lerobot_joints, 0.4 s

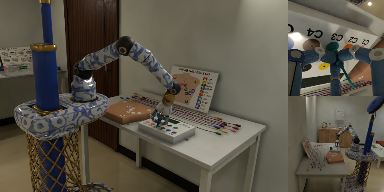R joints 82 57 29 88 -11 61 -135, 316 -357 70, 6 42 -90, 13 89 43, 7, tips 0 -8 130, 12 5 133, -12 6 132. Torso joints 591. Base. Camera -717 -1221 614, 70 66 -28, 69 -72 3
{"j1.pos": 82.0, "j2.pos": 57.1, "j3.pos": 29.3, "j4.pos": 87.9, "j5.pos": -10.7, "j6.pos": 60.5, "j7.pos": -135.2, "grip.pos": 5, "thumb_x.pos": 0.0, "thumb_y.pos": -8.5, "thumb_z.pos": 130.3, "index_x.pos": 11.8, "index_y.pos": 5.4, "index_z.pos": 132.7, "middle_x.pos": -12.1, "middle_y.pos": 5.6, "middle_z.pos": 132.3, "t1.pos": 590.9, "forward.pos": 0.0, "left.pos": 0.0, "turn_left.pos": 0.0}

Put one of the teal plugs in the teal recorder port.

{"j1.pos": 81.8, "j2.pos": 57.3, "j3.pos": 29.0, "j4.pos": 88.4, "j5.pos": -11.2, "j6.pos": 59.1, "j7.pos": -134.9, "grip.pos": 0, "thumb_x.pos": 0.0, "thumb_y.pos": -4.9, "thumb_z.pos": 128.4, "index_x.pos": -2.8, "index_y.pos": -0.8, "index_z.pos": 121.9, "middle_x.pos": 2.4, "middle_y.pos": 0.0, "middle_z.pos": 122.0, "t1.pos": 590.7, "forward.pos": 0.0, "left.pos": 0.2, "turn_left.pos": 0.0}
